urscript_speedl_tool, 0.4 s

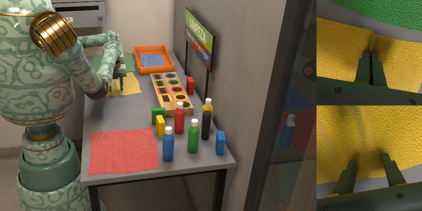R -211 740 1373, 0 100 7, 99 -2 17, 44. L -241 749 1541, -1 100 6, 98 0 18, 2. Base. Camera 763, 0 52 85, 100 0 0

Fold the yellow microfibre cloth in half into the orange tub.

speedl(in_tool([-0.002, 0.001, 0.015, 0.00, 0.00, 0.00]), a=5) # right
rq_move(152) # right
speedl(in_tool([0.000, 0.000, 0.000, 0.00, 0.00, 0.00]), a=5) # left
rq_move(252) # left
set_base([0.000, 0.000, 0.000])
